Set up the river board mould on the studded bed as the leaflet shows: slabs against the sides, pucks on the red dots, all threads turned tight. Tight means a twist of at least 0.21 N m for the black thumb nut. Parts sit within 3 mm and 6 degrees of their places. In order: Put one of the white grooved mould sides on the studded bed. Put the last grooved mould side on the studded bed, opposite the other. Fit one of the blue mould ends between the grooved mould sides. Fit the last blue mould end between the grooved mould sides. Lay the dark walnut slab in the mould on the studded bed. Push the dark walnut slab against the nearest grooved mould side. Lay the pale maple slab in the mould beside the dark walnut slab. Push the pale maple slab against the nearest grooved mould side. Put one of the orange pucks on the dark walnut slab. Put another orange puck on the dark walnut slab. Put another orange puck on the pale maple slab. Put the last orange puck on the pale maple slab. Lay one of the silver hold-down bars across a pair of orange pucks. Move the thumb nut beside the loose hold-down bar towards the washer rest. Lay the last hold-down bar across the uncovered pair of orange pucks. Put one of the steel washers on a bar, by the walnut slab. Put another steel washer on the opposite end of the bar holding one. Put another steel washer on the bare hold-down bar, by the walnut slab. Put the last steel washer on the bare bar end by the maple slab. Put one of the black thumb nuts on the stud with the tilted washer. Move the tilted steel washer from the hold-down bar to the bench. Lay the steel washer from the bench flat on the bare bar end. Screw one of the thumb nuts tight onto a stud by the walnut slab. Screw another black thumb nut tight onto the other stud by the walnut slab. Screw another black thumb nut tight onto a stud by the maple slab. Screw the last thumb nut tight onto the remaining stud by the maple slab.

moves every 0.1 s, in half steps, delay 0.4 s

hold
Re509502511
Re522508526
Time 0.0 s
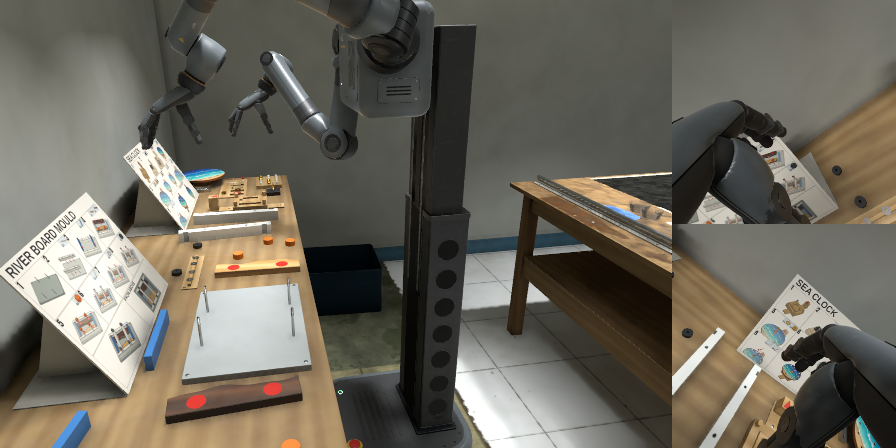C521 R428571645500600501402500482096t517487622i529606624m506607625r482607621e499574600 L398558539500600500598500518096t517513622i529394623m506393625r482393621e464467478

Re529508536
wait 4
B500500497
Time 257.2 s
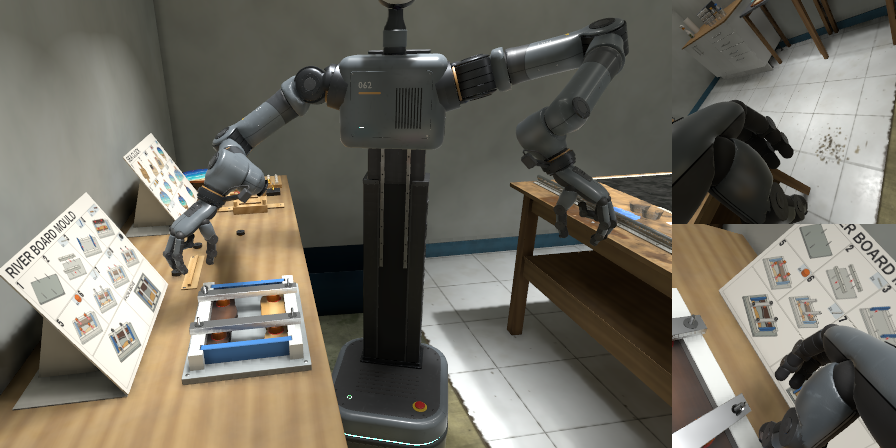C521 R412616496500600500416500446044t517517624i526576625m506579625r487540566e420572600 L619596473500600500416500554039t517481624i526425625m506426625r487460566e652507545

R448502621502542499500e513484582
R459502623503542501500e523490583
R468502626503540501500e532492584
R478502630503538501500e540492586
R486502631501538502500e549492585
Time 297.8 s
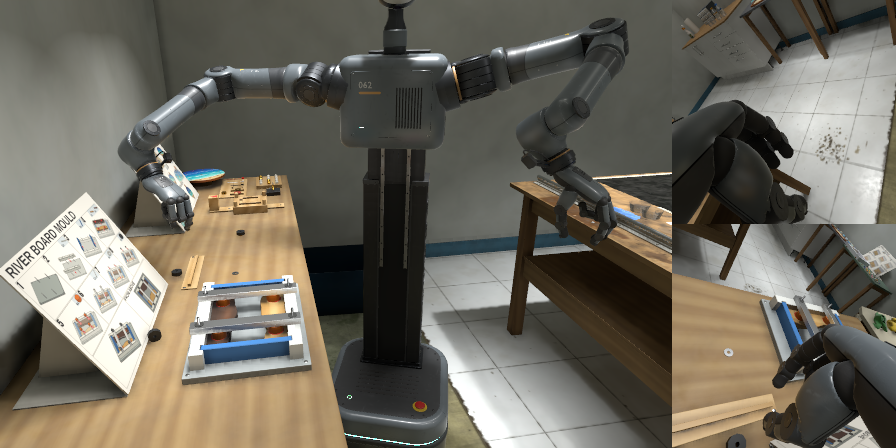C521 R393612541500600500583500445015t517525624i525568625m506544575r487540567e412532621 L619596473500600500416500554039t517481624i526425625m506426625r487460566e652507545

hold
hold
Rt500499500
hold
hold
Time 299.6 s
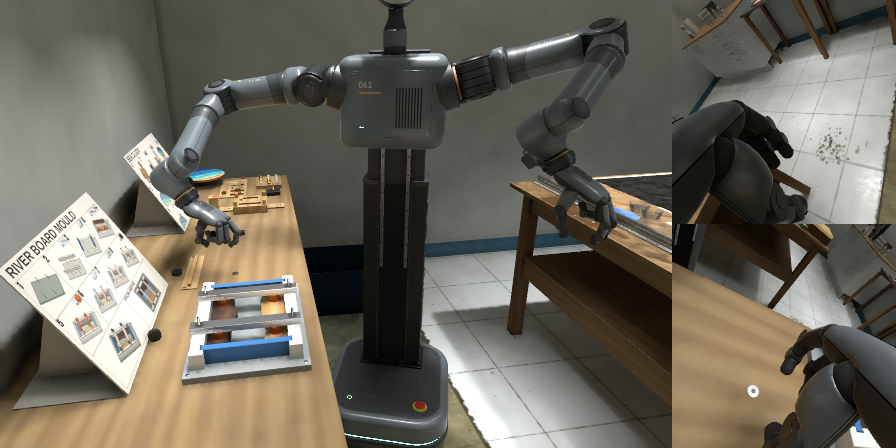C521 R421631541500600501599500484027t517516609i527576610m506544575r487540567e412544617 L619596473500600500416500554039t517481624i526425625m506426625r487460566e652507545

hold
Rt500501500
Rt500503500
R500502500t500500499i500499499
R499516498t500502499i500497499m500500499r500500499
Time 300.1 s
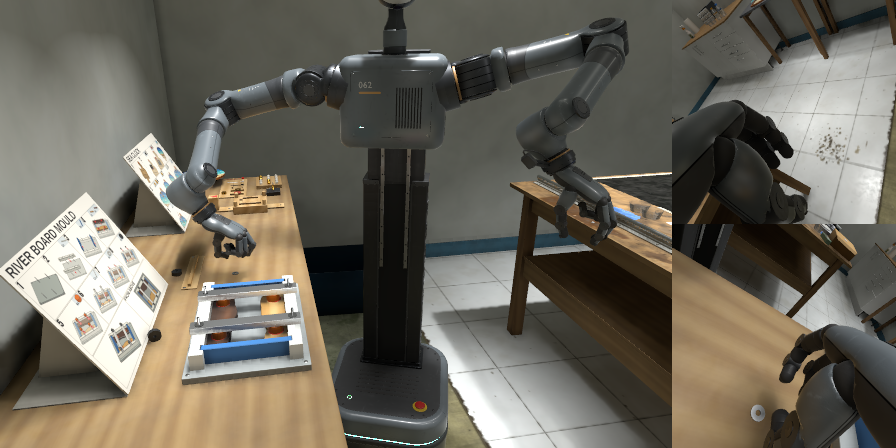C521 R427637541500600501600500493015t517524608i526566609m506544575r487540567e413549616 L619596473500600500416500554039t517481624i526425625m506426625r487460566e652507545

R497532499i500501500m500500501r500501500
R498540501498500501500i500499500m500499500r500500499
R500540500t500501500i500501500m500500501r500500501
R500534500i500501500
R500526500
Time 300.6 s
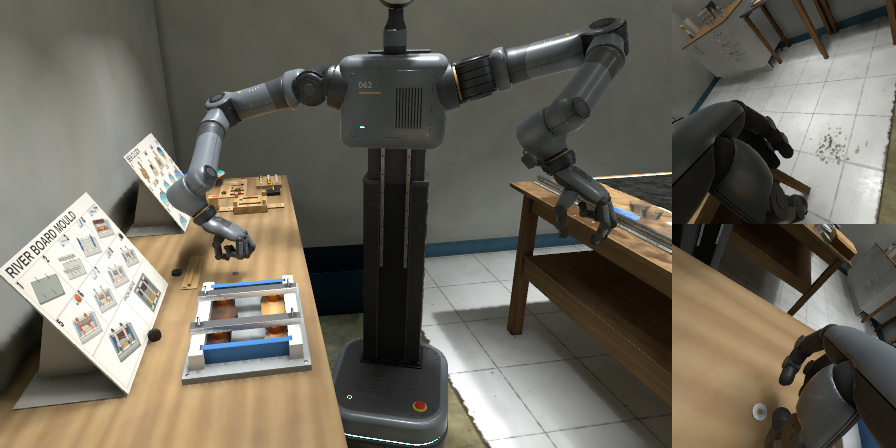C521 R427641541500600501600500492011t517526607i525564608m506544574r487540566e413552615 L619596473500600500416500554039t517481624i526425625m506426625r487460566e652507545

R498514501500500500500
hold
R500500500
hold
hold
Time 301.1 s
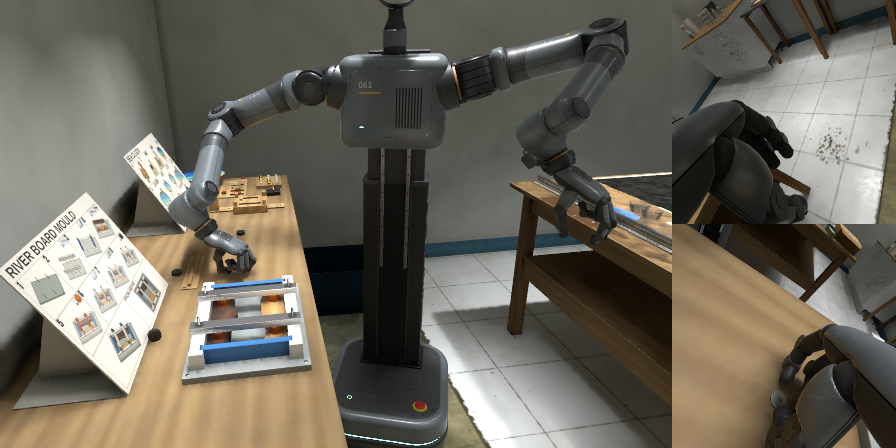C521 R427649541500600500600500492011t518527607i526565609m506544575r487540567e415558614 L619596473500600500416500554039t517481624i526425625m506426625r487460566e652507545

hold
R500502500
hold
R500502500
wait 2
Rt500505500i500496500
hold
Ri500496500
R500502500i500496500
Ri500496501
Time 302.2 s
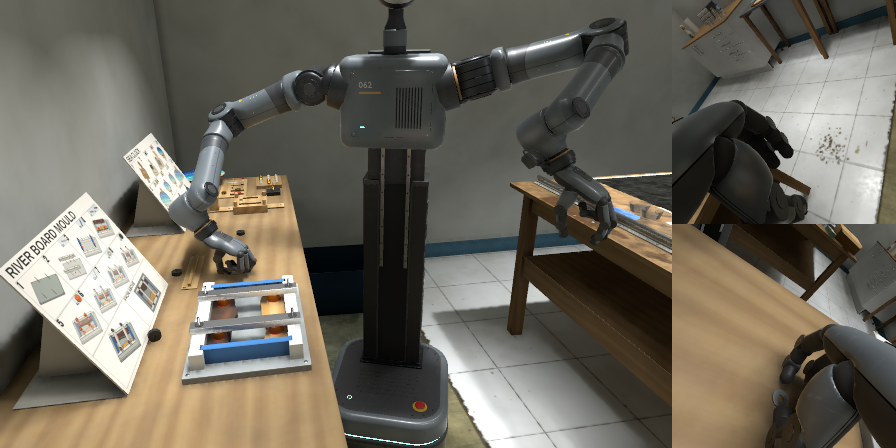C521 R427649541500600500600500492010t518528607i526565609m506544575r487540567e415558614 L619596473500600500416500554039t517481624i526425625m506426625r487460566e652507545

Rt500497500i500500501
Rt500500499i500499499m500500498r500500498
Rt500503499i499496498m500500497r500500497
Rm500500497r500500497
Rm500500497r500500497
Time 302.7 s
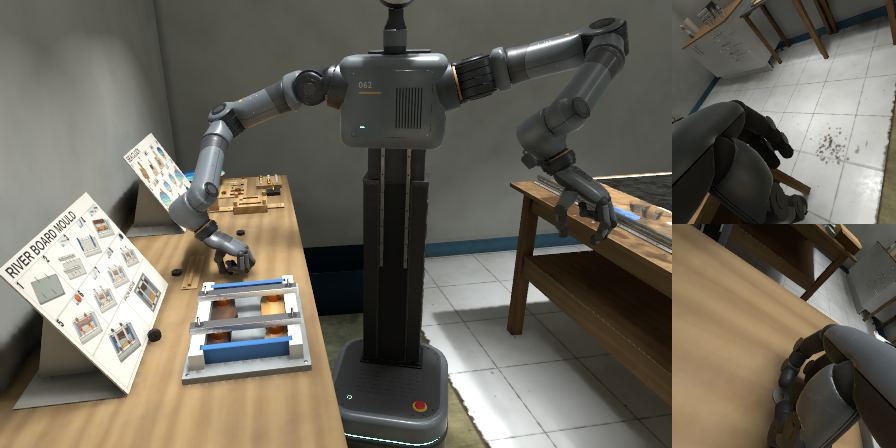C521 R427649541500600500600500492004t517531607i525560609m506544575r487540567e415558614 L619596473500600500416500554039t517481624i526425625m506426625r487460566e652507545

Rm500500497r500500497
Rm500500497r500500497
Rm500500497r500500497
hold
Rm500500497r500501498
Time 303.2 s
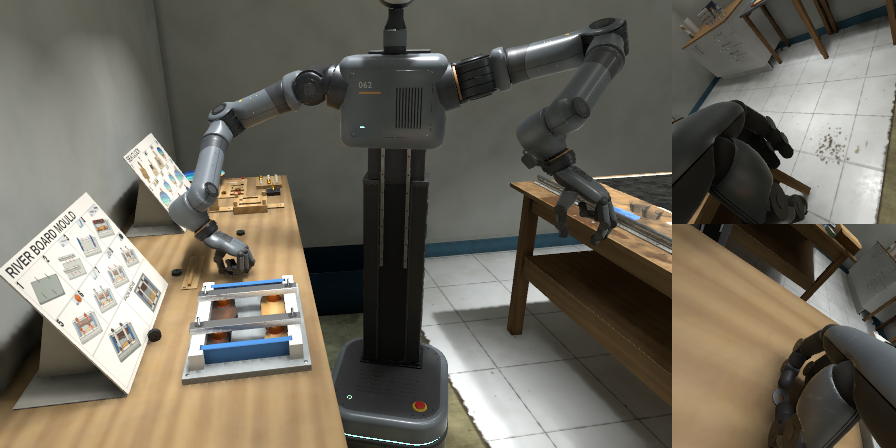C521 R427649541500600500600500492004t517531607i525559609m506544571r487540563e415558614 L619596473500600500416500554039t517481624i526425625m506426625r487460566e652507545

R500488500
R498464501
R499434498t502504499i500496499m500501499r500501499
R499410496
R497404478500512500500
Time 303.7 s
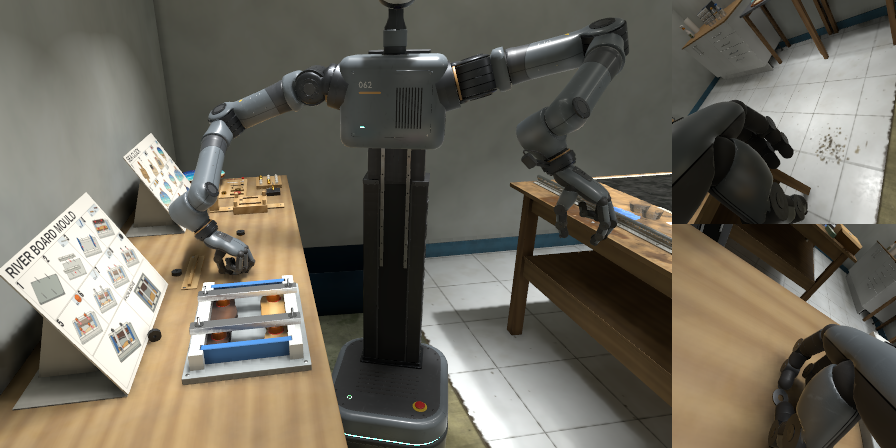C521 R427649541500600500600500492004t517531607i525559609m506544567r487541559e415557614 L619596473500600500416500554039t517481624i526425625m506426625r487460566e652507545

R494414454500530500500t500504498
R491438436501544497500e493474490
R490466427501550497500
R492486426500552500500
R491494429500552500500
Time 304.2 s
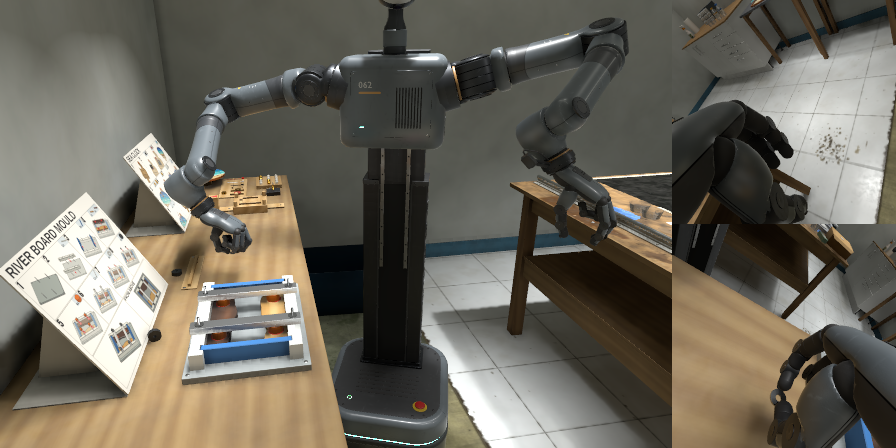C521 R426629537499600500599501486004t518532608i525558609m506545565r487542558e412544616 L619596473500600500416500554039t517481624i526425625m506426625r487460566e652507545

R494498432499552498500
R494500432497552499500
R493502431498552501500t501504499i500495498
R494502430498552501500
R494502430498550501500
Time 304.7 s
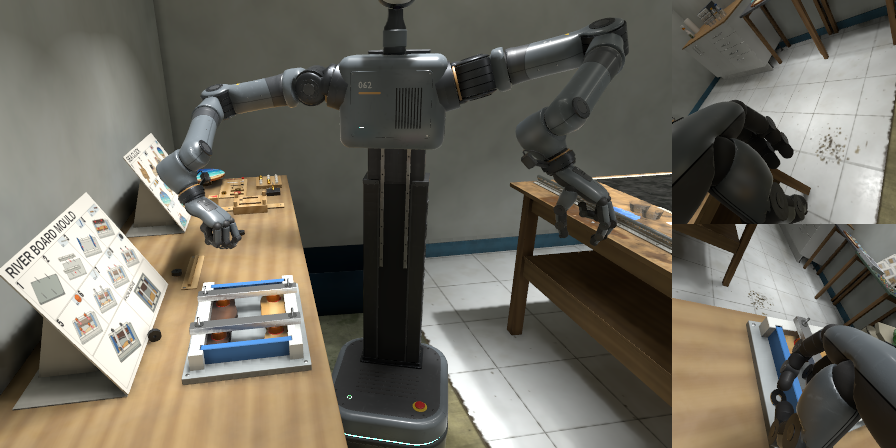C521 R424621518500600501581500442003t517532607i525558609m506545565r487542558e411545611 L619596473500600500416500554039t517481624i526425625m506426625r487460566e652507545

R494502430498546501500
R494506432498542501500
R494510437498536501500
R497518452498524501500
R498528472499512503500
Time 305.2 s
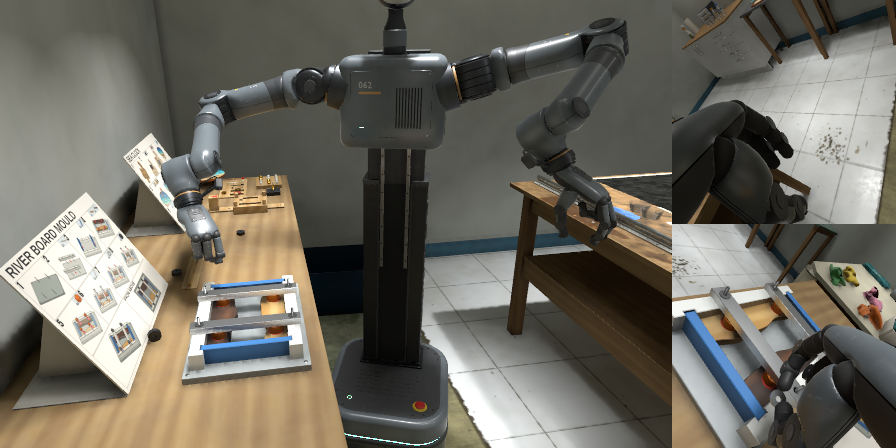C521 R422622499501600501545500411004t517531608i525558609m506545565r487542558e411550604 L619596473500600500416500554039t517481624i526425625m506426625r487460566e652507545

R501526490
R501512497
hold
hold
hold
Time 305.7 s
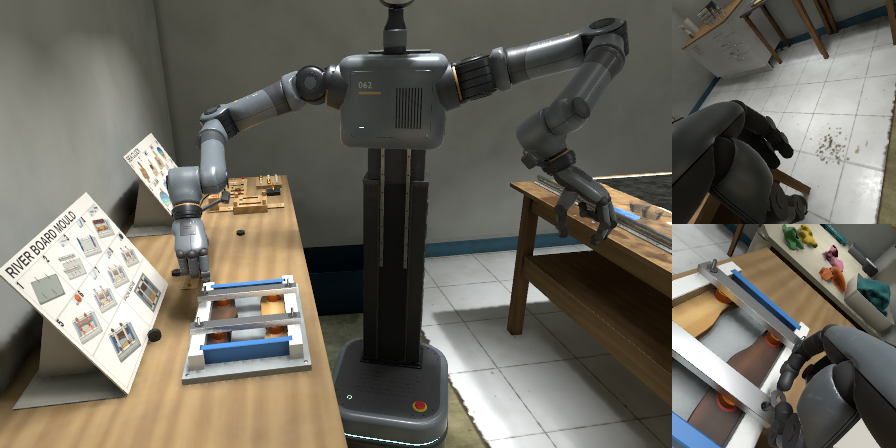C521 R421626486501600501522501403004t517531608i525558609m506545565r487542558e414559596 L619596473500600500416500554039t517481624i526425625m506426625r487460566e652507545

R498500501
R494502499
R494504499
R497508499
R500510500
R502512499
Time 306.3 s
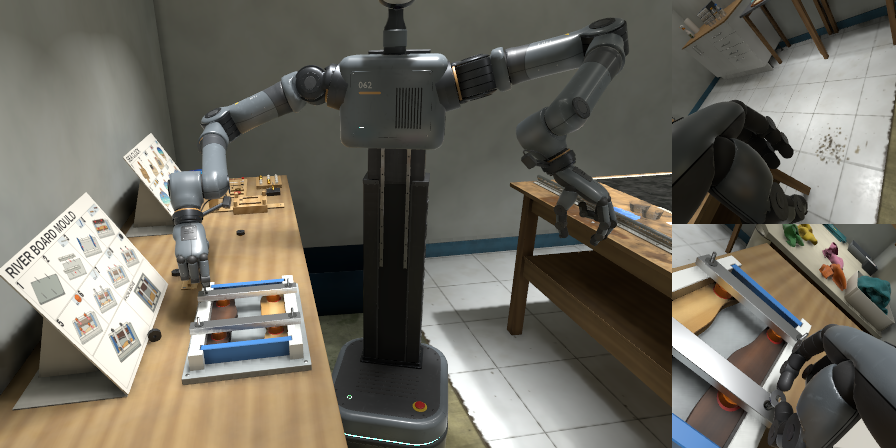C521 R421627486500600500523500403004t517531608i525558609m506545565r487542558e414559596 L619596473500600500416500554039t517481624i526425625m506426625r487460566e652507545

R501512502
R501512502
R500512500
R500512500
R498510501
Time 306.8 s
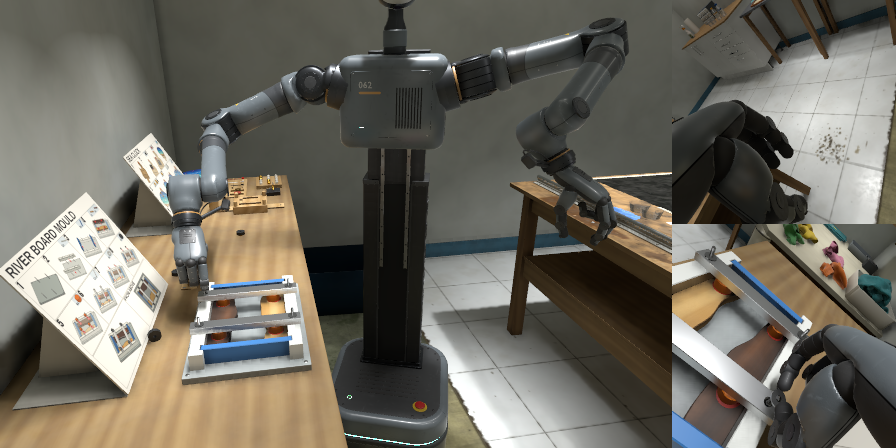C521 R420630486500600500523500403004t517531608i525558609m506545565r487542558e415561596 L619596473500600500416500554039t517481624i526425625m506426625r487460566e652507545

R500510500
R501512502
hold
R500500500
hold
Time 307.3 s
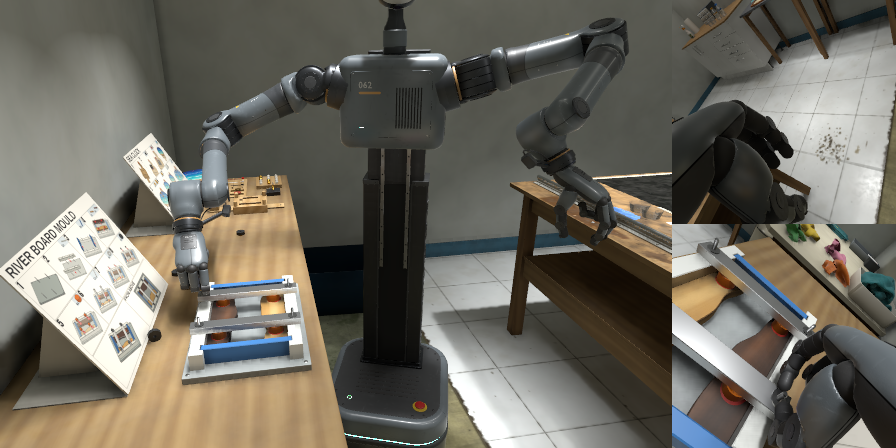C521 R420633486500600500523500403004t517531608i525558610m506545565r487542558e415562595 L619596473500600500416500554039t517481624i526425625m506426625r487460566e652507545

hold
hold
hold
hold
R498500501i500496497
